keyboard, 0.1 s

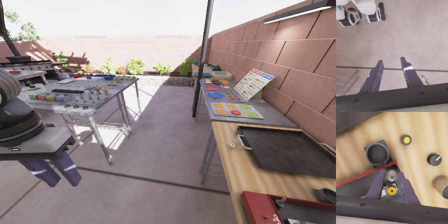R 638 454 126, 0 100 -1, 77 0 -64, 35. L -279 315 161, 0 100 0, -100 0 -3, 47. Base. Camera 1380, 0 52 85, 100 0 0

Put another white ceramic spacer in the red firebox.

R> r9
